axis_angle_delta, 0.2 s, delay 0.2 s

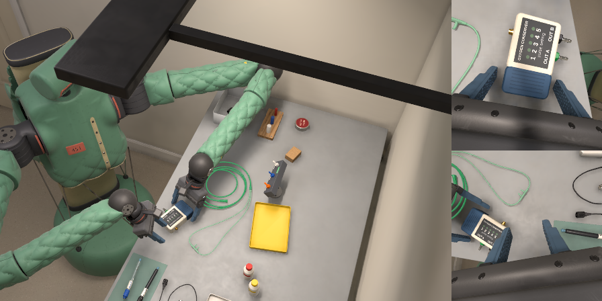R 627 60 115, 30 41 -86, 81 -59 0, 52. L 542 191 22, 9 -45 -89, -98 -20 0, 96. Camera 1411 -224 1630, -50 34 -79, 55 83 1

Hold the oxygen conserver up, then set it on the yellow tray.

right position: 0.0 0.0 0.0
left position: 0.1 0.0 0.0; gripper: 5.6
